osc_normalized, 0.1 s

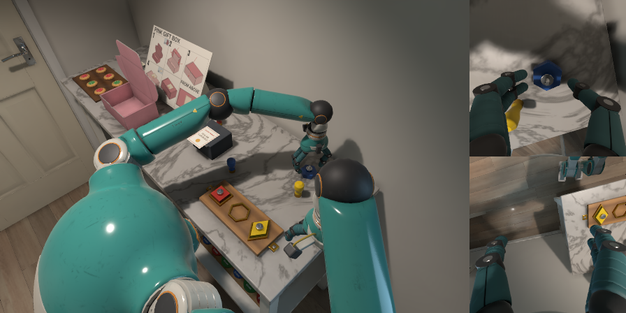R 330 -299 1141, 0 0 -100, 0 100 0, 126, tips 0 -75 146, 12 74 147, -12 74 147. L 645 44 903, 0 1 -100, 93 -36 0, 64, tips 0 41 146, 12 -40 147, -12 -40 147. Base. Camera 89 -449 1702, 33 61 -72, 85 -52 -6

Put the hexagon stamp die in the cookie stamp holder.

[0.000, 0.000, 0.000, 0.000, 0.000, 0.000, -1.00, 0.000, 0.000, 0.000, 0.000, 0.000, 0.000, 0.000, 0.000, 0.000, 0.000, 0.000, -0.034, 0.000, 0.000, 0.000, 0.11, 0.000, -0.010, 0.000, 0.000, 0.006, 0.000, 0.000, 0.006, 0.000, 0.000, 0.000, 0.000]
